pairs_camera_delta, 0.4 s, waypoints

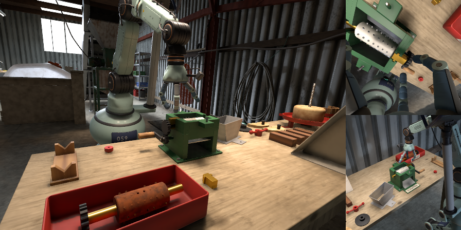R 9 -32 664, -1 96 26, -83 14 -54, 100, tips 0 -110 128, 28 16 147, -28 15 147. Base. Camera 314, 5 -97 -22

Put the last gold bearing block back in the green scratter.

position x=+34 y=+5 z=-56 rotation rx=-0.6 ry=-23.4 rz=-5.4 thumb thumb_x=+0 thumb_y=-5 thumb_z=-6 index index_x=+0 index_y=+0 index_z=+0 middle middle_x=+0 middle_y=+0 middle_z=+0 | base forward=+0 left=+0 turn_left=+0.0
